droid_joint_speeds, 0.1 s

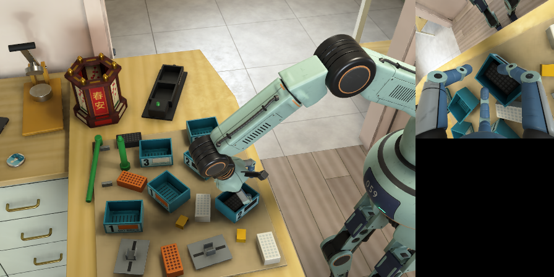R joints 6 50 76 -14 78 -23, 479 -115 91, -49 -20 -85, 78 34 -53, 53, tips 0 -35 147, 30 17 146, -30 17 146. Torso joints 316. Base. Camera 857 580 1046, -26 -66 -70, -93 36 1

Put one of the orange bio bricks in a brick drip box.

[0.00, -0.11, -0.01, 0.01, 0.12, -0.03, 0.63, 0.000, 0.000, 0.000, 0.000, 0.000, 0.000, 0.000, 0.000, 0.000, 0.000, 0.000, 0.000, 0.00]
